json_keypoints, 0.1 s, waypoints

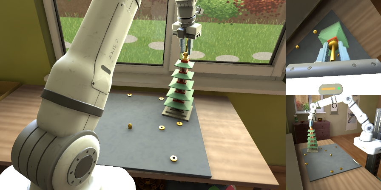R 674 -283 345, 18 -15 -97, -61 -79 0, 24. Base. Camera -159 -167 600, 86 7 -51, 10 -99 2
{"arm": {"points": [651.9, -265.5, 462.1, 687.5, -265.4, 345.4, 660.5, -300.5, 345.5]}, "base": [0.0, 0.0, 0.000]}

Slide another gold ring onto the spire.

{"arm": {"points": [651.0, -265.1, 462.2, 691.4, -260.3, 345.8, 656.5, -305.7, 345.9]}, "base": [-0.5, 0.0, -0.001]}
